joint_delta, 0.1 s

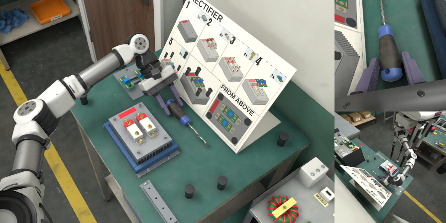R joints -84 77 77 70 63 92 91, 703 335 20, 26 -66 -71, -96 -26 -12, 41. Torso joints 597. Base. Camera 429 -288 906, 23 55 -80, 93 -38 0

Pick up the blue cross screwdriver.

R500498501503501497499497 B500500500
